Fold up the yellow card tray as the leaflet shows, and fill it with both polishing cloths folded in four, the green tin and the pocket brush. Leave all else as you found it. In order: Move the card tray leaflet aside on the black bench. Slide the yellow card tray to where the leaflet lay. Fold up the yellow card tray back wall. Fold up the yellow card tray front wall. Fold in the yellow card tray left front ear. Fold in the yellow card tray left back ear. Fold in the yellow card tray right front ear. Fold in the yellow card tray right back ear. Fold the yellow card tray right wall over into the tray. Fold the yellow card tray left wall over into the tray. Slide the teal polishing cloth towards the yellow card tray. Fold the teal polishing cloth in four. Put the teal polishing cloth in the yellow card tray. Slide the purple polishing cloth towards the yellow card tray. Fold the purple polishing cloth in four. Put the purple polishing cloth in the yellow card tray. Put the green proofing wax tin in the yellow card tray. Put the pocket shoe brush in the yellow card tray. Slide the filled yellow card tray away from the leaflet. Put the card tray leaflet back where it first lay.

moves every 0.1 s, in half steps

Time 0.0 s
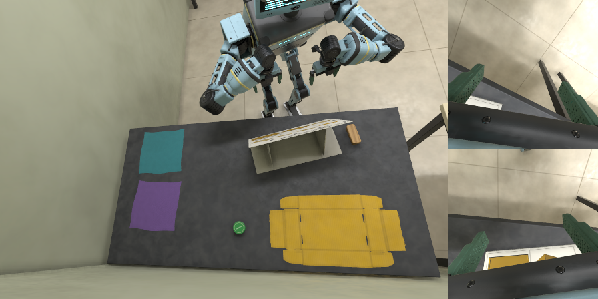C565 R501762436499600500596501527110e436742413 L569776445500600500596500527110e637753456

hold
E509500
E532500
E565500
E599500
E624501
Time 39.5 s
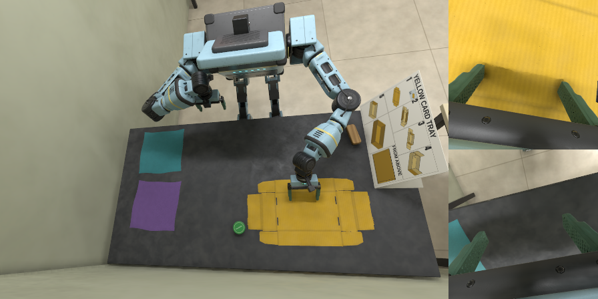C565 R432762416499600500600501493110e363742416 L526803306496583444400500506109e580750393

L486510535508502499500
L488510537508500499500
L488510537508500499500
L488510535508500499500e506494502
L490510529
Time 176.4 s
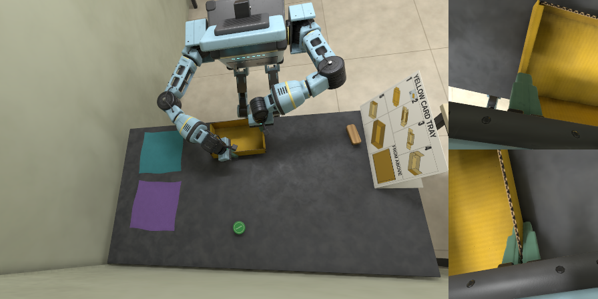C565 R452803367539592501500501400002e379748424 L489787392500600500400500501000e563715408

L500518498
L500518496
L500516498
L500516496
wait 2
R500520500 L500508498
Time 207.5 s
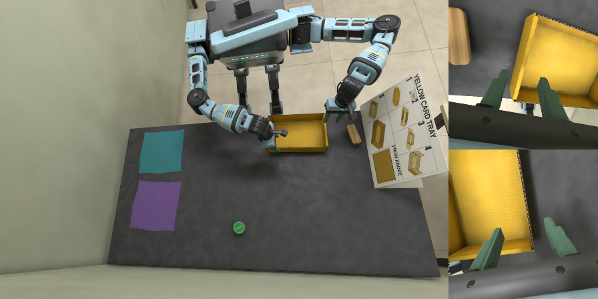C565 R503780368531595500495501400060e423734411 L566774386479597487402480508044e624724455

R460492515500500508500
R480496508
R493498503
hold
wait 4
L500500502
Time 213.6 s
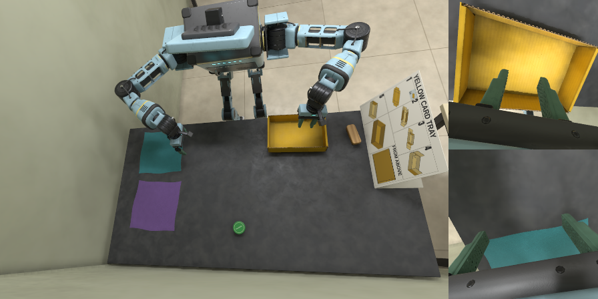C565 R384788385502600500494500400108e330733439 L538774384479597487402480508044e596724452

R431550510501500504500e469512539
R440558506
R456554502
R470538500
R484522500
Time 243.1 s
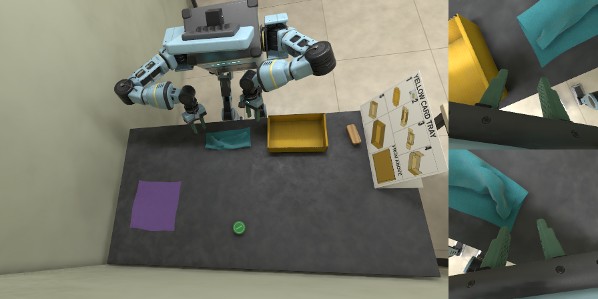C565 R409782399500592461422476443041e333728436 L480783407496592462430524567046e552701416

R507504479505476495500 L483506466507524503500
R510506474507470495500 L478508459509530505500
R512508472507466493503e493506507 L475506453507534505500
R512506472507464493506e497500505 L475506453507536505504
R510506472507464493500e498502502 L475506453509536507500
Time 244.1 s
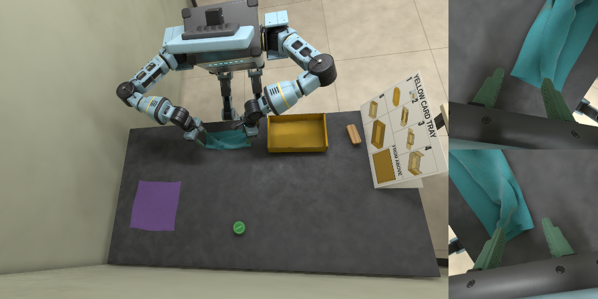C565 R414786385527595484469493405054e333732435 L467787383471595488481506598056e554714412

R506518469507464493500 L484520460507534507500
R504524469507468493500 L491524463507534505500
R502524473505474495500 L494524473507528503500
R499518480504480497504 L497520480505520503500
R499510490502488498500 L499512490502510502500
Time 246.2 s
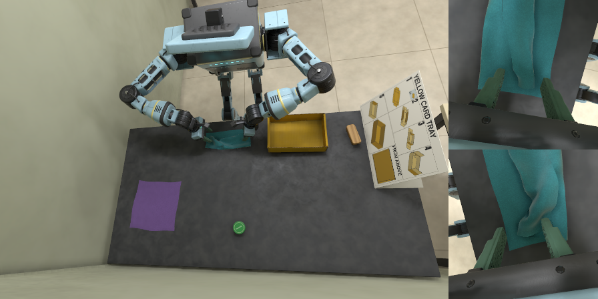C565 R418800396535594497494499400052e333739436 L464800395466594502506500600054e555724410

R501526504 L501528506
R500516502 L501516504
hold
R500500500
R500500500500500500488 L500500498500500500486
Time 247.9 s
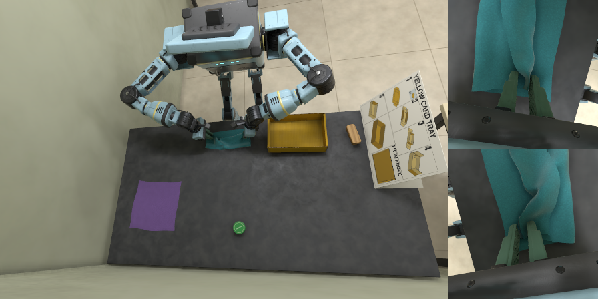C565 R418802397534594498494500400013e333741436 L464803395466594502506500600017e554726410

hold
hold
R500500500500500500493 L500500500500500500493
R500500500500500500493 L500500500500500500493
R500500500500500500494 L500500500500500500495
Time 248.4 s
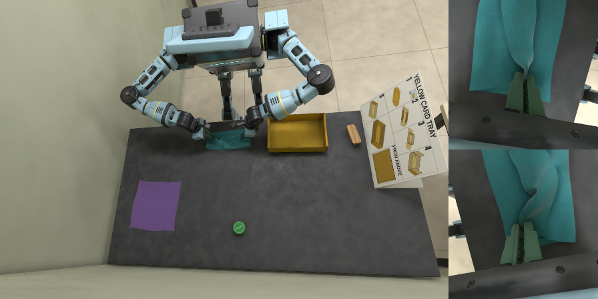C565 R418802397534594498494500400003e333741436 L464803395466594502506500600003e554726410

R500500500500500500495
hold
hold
hold
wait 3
R499484492 L499484492498500500500
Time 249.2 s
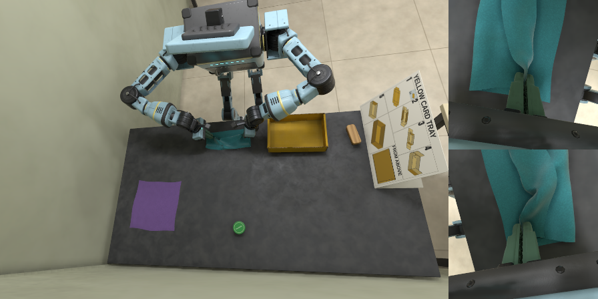C565 R418802397534594498494500400002e333741436 L464803395466594502507500600002e554726410

R498468486496500501500 L498466484496500501500
R499460478494500501500 L499460476494500499500
R498464474492500501500 L500464472492500499500
R499468468490500501500 L497468466490500501500
R499472464490500501500 L496472460490498501500e494482501
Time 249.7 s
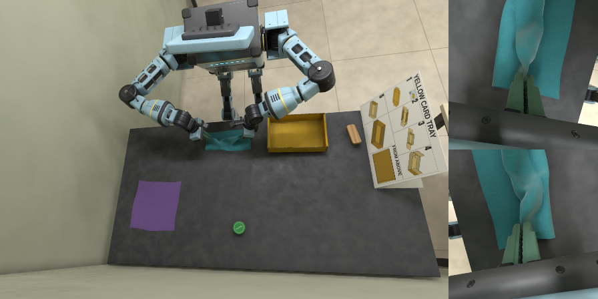C565 R418793390534594491494493400002e333737435 L464793388465594496506507600002e554722411

R498476458488500500500 L498476456488500500500
R495480454486500500500 L497480452486500500500
R495488452486500502500 L499486450486500502500
R497492452486500502500 L499490448486500502500
R499498452486500500500e509494491 L498498446486500500500
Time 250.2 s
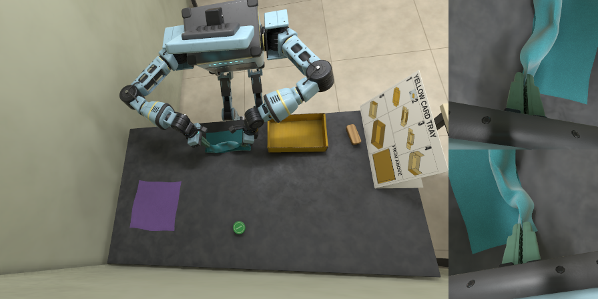C565 R417789377533592480494481402002e335736433 L463789374465592485506519598002e553720410

R497502452484502500500 L496502446484500500500e489500495
R495508452484502500500 L497508450484500500500e487504494
R497514454486500500500 L497512452486500500500e487504494
R498522458488500502500 L497522454488498502500
R498524460488500502500 L498524456488498502500
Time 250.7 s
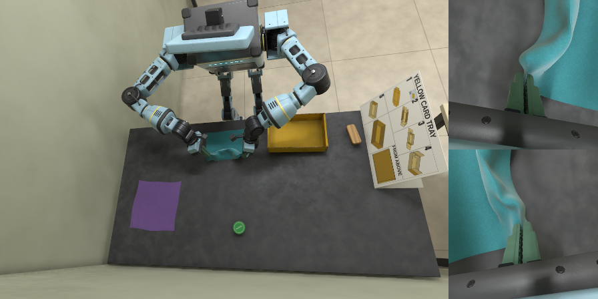C565 R416792365532589469494469405002e338737431 L462793361464589473506531595002e549722408

R497528466490500499500 L499530464490500499500
R498530472490500499500 L500530470490500499500
R499532478492500501500 L498532474492500501500
R499532482494500501515 L499532480494500501515
R499520490496500501512 L501522490496500501512
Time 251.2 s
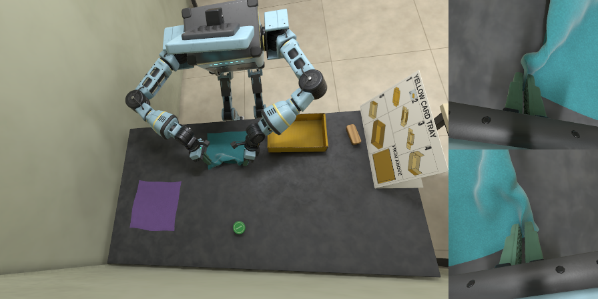C565 R416801358532587463495463407013e340741429 L462801354464587467506537593011e546727406

R499508496
R500500500
hold
L500500500500500500496
hold
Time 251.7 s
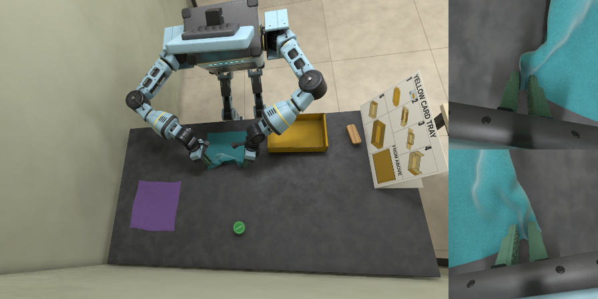C565 R416801358532587463495462408014e340742429 L462801354464587467506538592013e546728406

hold
R500500500500500500512 L500500500500500500513
hold
hold
hold
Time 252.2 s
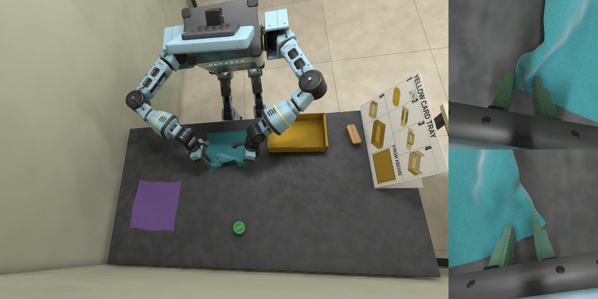C565 R416801358532587463495462408026e340742429 L462801354464587467506538592026e546728406

R500498500 L500498500502500500500
R500490502504500499500 L500490502504500499500
R501480504508500499507 L501480504506500499507
R501470508512500498500 L501468508512500500500
R500462514516500498511 L502460516518500499509
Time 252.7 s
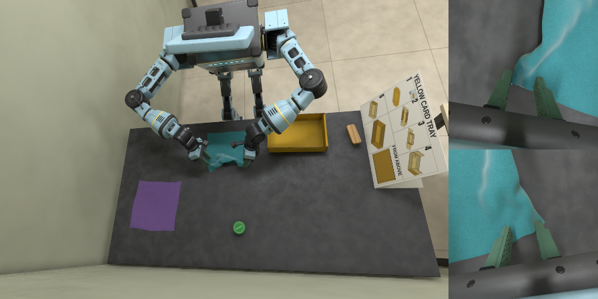C565 R416796360533589468494469405040e340740429 L462796355464589473506531595040e546726407

R498466527522500499500 L504466530524500499500
R497476537528500500509 L506476542528500498509
R496484545530500500500 L507486549530500498500e507492503
R497490547530500498504 L509490551530500500505e508496503
R496494541526500498500 L508494543524500501500e508500501
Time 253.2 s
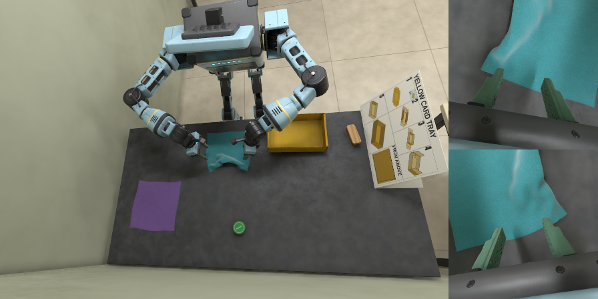C565 R415791371534594492494493400055e340737429 L464791367465594496506506600056e548724407

R496498529518500499500 L506498531518502499500
R498498514510500499500 L502498516
L501500506504500499500
R500500500 L500502500
hold
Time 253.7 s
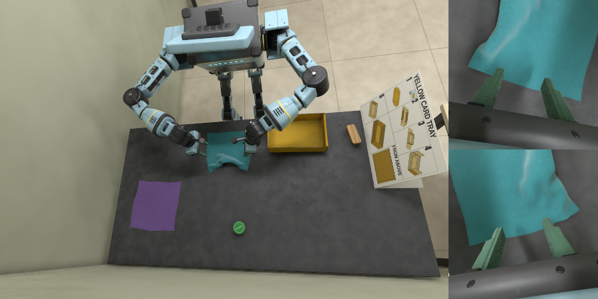C565 R415790373535594498494500400055e340737429 L465791370466594502506500600056e549724408

R500502498500500502505 L500504500500500498505
R502516498501500506500 L501516504499500494500
R502532498501500510500 L501528508499500490500
R504540499500500514500 L499536510500500486500
R502538498500500514500 L499536510500500486500
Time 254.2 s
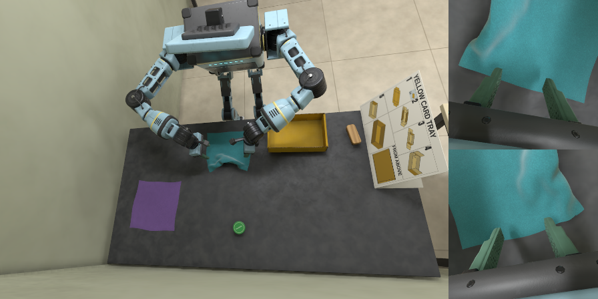C565 R415797373527596498494500400060e343738427 L465797372474596502507500600061e546725407

R502536500 L501536506
R500536500 L500534502499500496503
R500528500500500502500 L500528500
R500516500 L500518500500500500496
R502508498 L500510500
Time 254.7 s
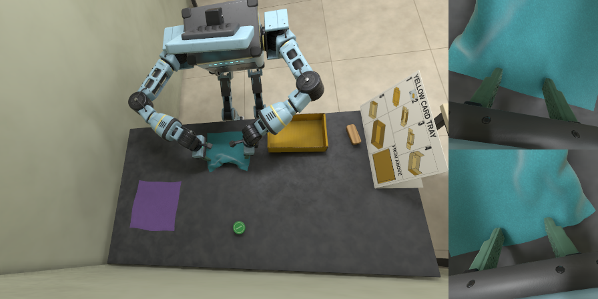C565 R415804373524597499494500400060e345741425 L465804372476597502506500600060e543728405

R500506500e500496500 L500508500
R500504500500500500497
R500504500500500500496
R500504500500500500509
hold
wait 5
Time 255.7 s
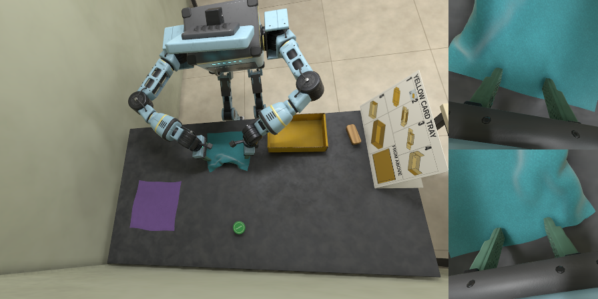C565 R415804373524597498494500400060e345740425 L465804372476597502506500600060e543728405

R500504500500500500496 L500504498498500500496
R500504500500500500490 L500504498498500500490
hold
hold
hold
hold
hold
hold
hold
hold
hold
hold
hold
hold
hold
hold
hold
hold
hold
hold
L500506500500500500500
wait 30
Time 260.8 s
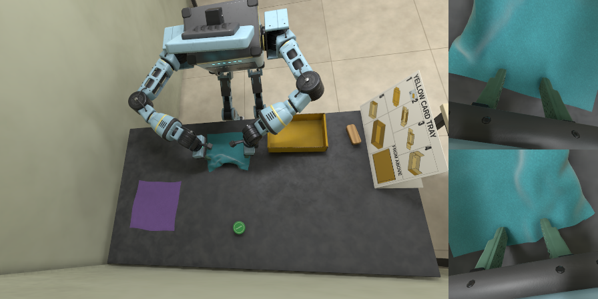C565 R415804373524597498494500400050e345740425 L465804372476597502506500600050e543728405

R500504500500500500492 L500506500500500500492
hold
hold
hold
R498504500500500500493 L502506498500500500493
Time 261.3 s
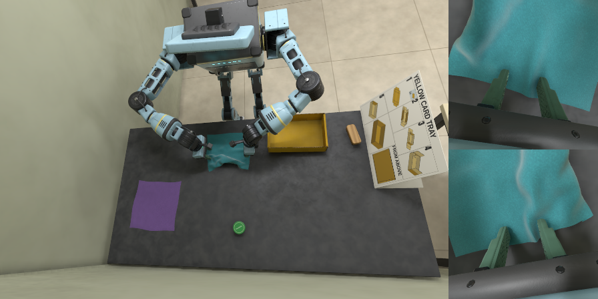C565 R416804373524597498494500400036e345740425 L465804373476597502506500600036e543728405

hold
hold
hold
R500504500500500500493 L500506500498500500493
hold
hold
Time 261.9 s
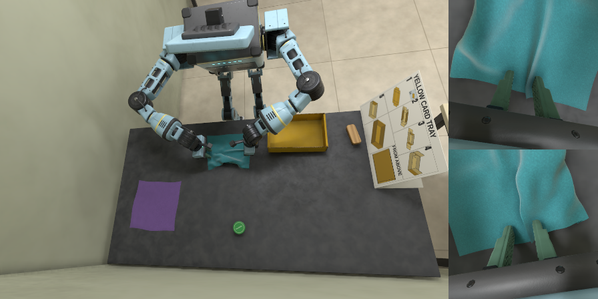C565 R415804373524597498494500400028e345740425 L465804372475597501506500600029e544728405

hold
R500504500500500500493 L500506500500500498493
hold
hold
hold
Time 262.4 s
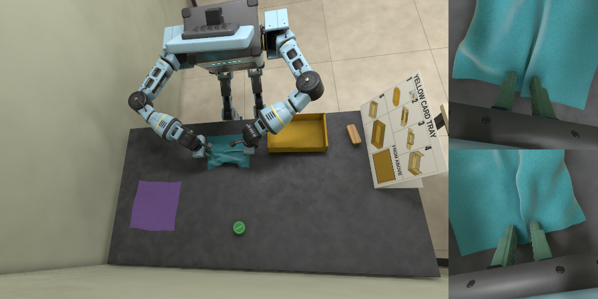C565 R416804373524597498494500400021e345740425 L465804373476597501506500600022e543728405

R498504500500500500493 L502504498500500500492
hold
hold
hold
R500504500502500500494 L500506500500500500495
hold
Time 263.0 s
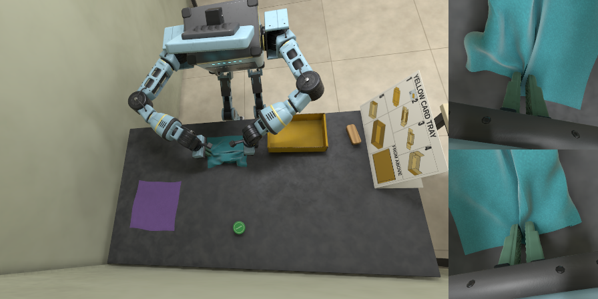C565 R415804373525597498494500400008e345740425 L465804372476597501506500600009e543728405

L500504500500500500497
hold
L502506500502500500505
hold
L500504500500500500500
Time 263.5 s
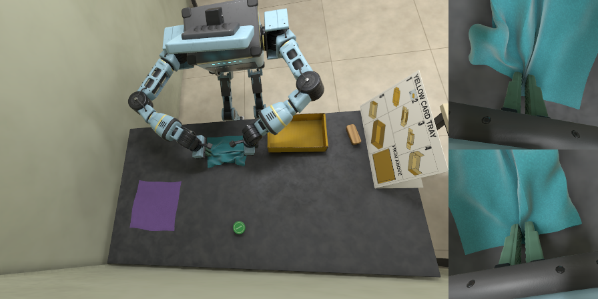C565 R415804373525597498494500400008e345740425 L465804372476597502506500600007e543728405

hold
hold
hold
R500504500500500500495 L500504500500500500495
hold
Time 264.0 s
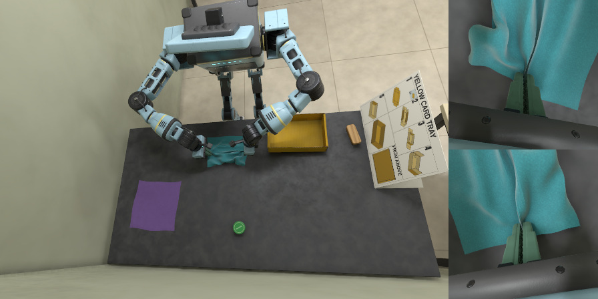C565 R416804373525597498494500400002e345740425 L465804372476597501506501600003e543728405

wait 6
R498500500 L502500500
R498494500 L502494500
R500486500 L500484498
R500476500 L500474498
R500464498 L500464498e500478502
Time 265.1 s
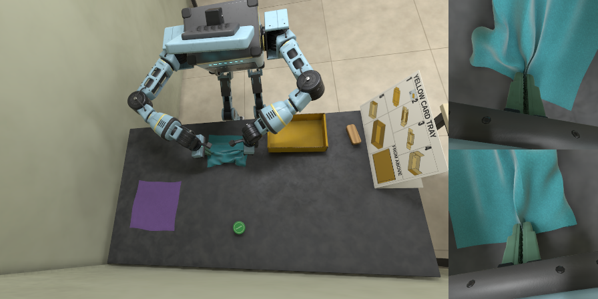C565 R415801373525597499494500400002e345739425 L465801372476597501506501600003e544727406

R499456496 L500456498e503474504
R499452496 L500452498e501472506
R499452494 L501452496
R497456492 L501454494502500500500
R498452488 L500452488
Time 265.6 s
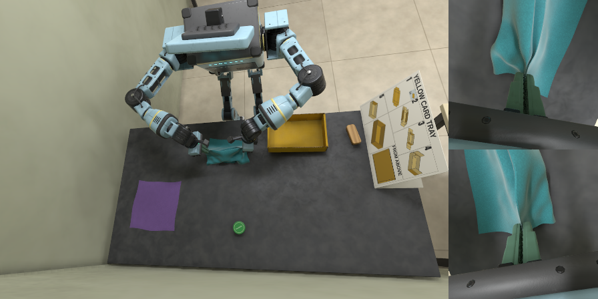C565 R415790371525597498494500400002e345734425 L465790371476597501506500600003e544720407

R498454484 L498454484
R497456482 L497456482
R499458478 L499456478
R499460476 L501458478
R499468480 L499468482
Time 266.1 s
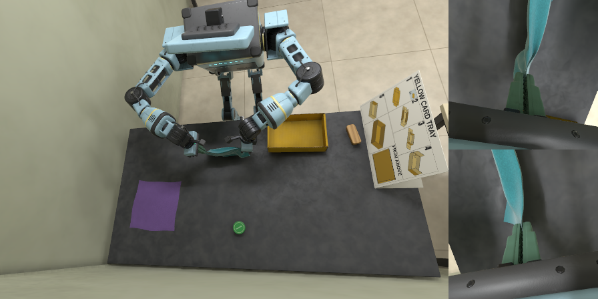C565 R415777366525597499494500400002e348729423 L465777366476597502506500600003e542716407

R498476486 L500478486
R499488492 L499488494
R500496498
L500500500
hold
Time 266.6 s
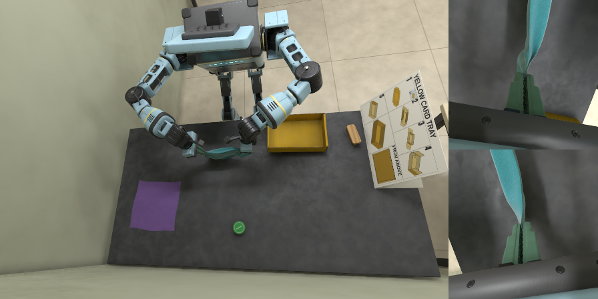C565 R414773364525597499494500400002e349727423 L465774364476597501506500600003e541715407

hold
hold
hold
hold
hold
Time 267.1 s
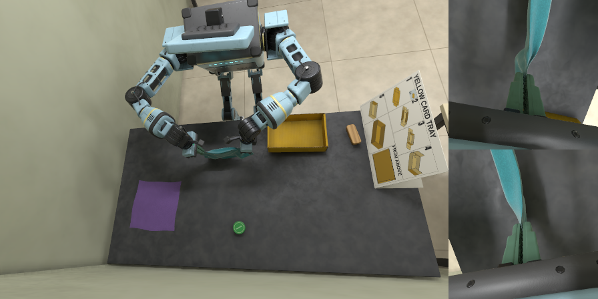C565 R414773364525597499494500400002e349727423 L465774364476597501506500600003e541715407

hold
hold
hold
hold
hold
